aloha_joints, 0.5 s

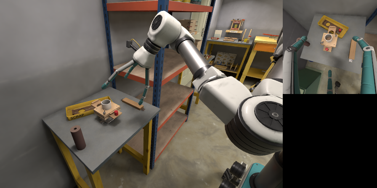R joints 72 -8 78 130 134 96 -102, 442 -635 191, 33 -43 -84, -92 5 -38, 175, tips 0 -96 200, 83 48 199, -84 49 199. Torso joints 258. Base. Camera 724 -187 476, -56 -65 -51, -76 65 0
[1.258, -0.132, 1.354, 2.269, 2.332, 1.671, -1.778, 1.00, 0.000, -0.096, 0.200, 0.083, 0.048, 0.199, -0.084, 0.049, 0.199, 0.258, 0.000, 0.000, 0.000]

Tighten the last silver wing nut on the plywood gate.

done
